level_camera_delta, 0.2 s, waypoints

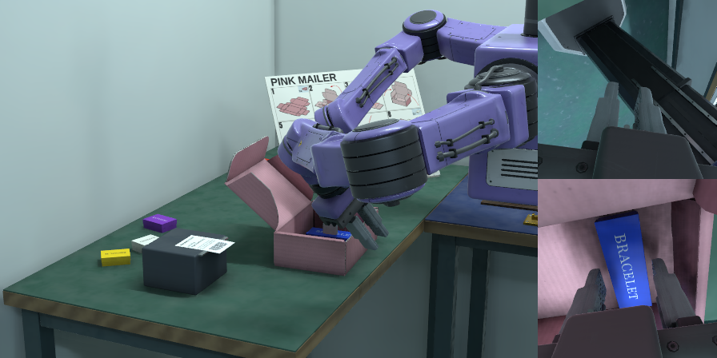R 128 588 1709, 0 100 0, 38 0 92, 49. L 172 510 1417, 55 80 24, 62 -58 53, 20. Base. Camera 632, 0 28 96, 100 1 0

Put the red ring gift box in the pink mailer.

R500437510502494496500 L501500500 B500500500
